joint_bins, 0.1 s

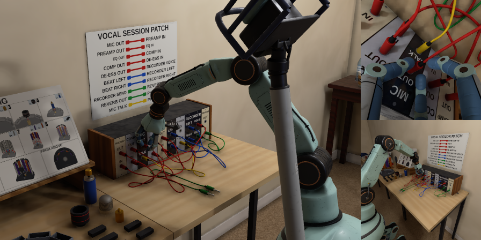R joints -16 20 86 -15 41 -79, 597 138 116, 39 -1 -92, -21 97 -10, 24, tips 0 -20 147, 17 11 147, -17 10 147. Torso joints 131. Base. Camera -597 1187 782, 65 -68 -33, -72 -69 0

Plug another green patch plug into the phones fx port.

129 128 121 134 143 130 42 128 128 128 128 128 128 128 128 128 128 128 128 128
